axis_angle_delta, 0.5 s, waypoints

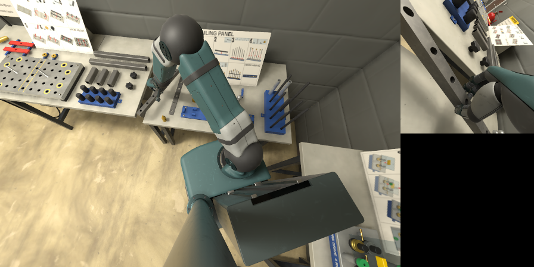R 606 239 83, 21 -21 -96, 70 71 0, 19, tips 17 28 124, 26 62 125, 7 62 125. Base. Camera -4 158 814, 35 -10 -93, -28 -96 0

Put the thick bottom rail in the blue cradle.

position: -0.4 -0.4 2.3; rotation: -0.96 -0.06 -0.28 0.1; gripper: 0.4; thumb: 0.2 3.0 -1.2; index: -0.4 -1.7 -0.7; middle: -0.1 -1.4 -0.7
base: 0.0 0.0 0.0
